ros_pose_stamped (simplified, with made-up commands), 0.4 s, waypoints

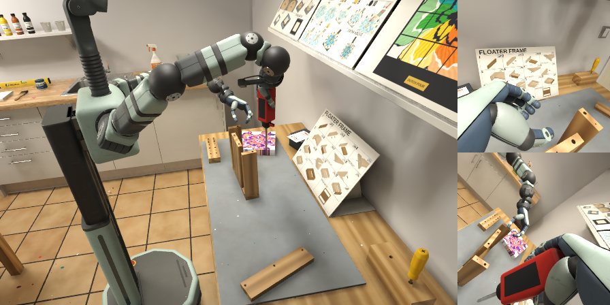R 513 -352 473, 4 14 -99, 34 93 15, 25, tips -17 18 96, 18 51 103, 6 61 105, -12 60 102. L 552 -105 311, -28 -74 -61, -95 28 10, 33, tips 12 -17 104, 18 -62 105, 3 -63 105, -10 -63 103. Base. Camera 116 -1083 816, 30 80 -53, 92 -39 -7
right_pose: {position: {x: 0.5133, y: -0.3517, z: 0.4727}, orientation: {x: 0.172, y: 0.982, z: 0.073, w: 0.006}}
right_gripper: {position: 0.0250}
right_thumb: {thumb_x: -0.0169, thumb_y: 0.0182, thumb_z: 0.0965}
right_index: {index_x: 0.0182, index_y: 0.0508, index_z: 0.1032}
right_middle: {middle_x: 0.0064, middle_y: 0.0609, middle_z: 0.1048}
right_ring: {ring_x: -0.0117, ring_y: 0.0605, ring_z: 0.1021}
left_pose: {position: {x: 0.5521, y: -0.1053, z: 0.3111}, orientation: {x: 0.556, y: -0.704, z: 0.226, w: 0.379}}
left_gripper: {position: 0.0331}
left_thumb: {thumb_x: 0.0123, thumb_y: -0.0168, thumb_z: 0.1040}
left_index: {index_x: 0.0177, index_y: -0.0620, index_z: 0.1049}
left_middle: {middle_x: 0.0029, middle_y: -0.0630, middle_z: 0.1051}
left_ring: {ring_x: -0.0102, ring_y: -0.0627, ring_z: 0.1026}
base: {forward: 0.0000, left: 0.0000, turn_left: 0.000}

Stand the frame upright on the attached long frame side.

right_pose: {position: {x: 0.5127, y: -0.3530, z: 0.4737}, orientation: {x: 0.173, y: 0.982, z: 0.074, w: 0.007}}
right_gripper: {position: 0.0101}
right_thumb: {thumb_x: 0.0078, thumb_y: 0.0640, thumb_z: 0.0779}
right_index: {index_x: 0.0165, index_y: 0.0309, index_z: 0.0930}
right_middle: {middle_x: 0.0051, middle_y: 0.0451, middle_z: 0.0988}
right_ring: {ring_x: -0.0097, ring_y: 0.0507, ring_z: 0.0994}
left_pose: {position: {x: 0.5514, y: -0.1065, z: 0.3113}, orientation: {x: 0.556, y: -0.704, z: 0.226, w: 0.379}}
left_gripper: {position: 0.0334}
left_thumb: {thumb_x: 0.0124, thumb_y: -0.0165, thumb_z: 0.1041}
left_index: {index_x: 0.0177, index_y: -0.0617, index_z: 0.1049}
left_middle: {middle_x: 0.0029, middle_y: -0.0631, middle_z: 0.1051}
left_ring: {ring_x: -0.0102, ring_y: -0.0626, ring_z: 0.1026}
base: {forward: 0.0001, left: 0.0002, turn_left: -0.153}
